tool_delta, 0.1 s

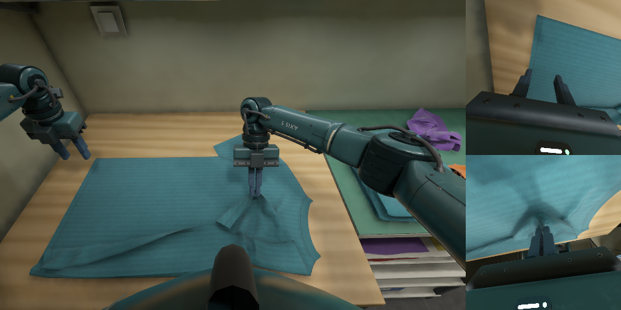R 58 496 350, 1 86 -51, 100 -1 0, 4. L -415 430 420, 0 100 0, 100 0 2, 45. Base. Head 0 46. Camera 1361, 0 72 70, 100 0 0

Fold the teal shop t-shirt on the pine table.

R517500514500496500496 L500500500 B500500500 E500501
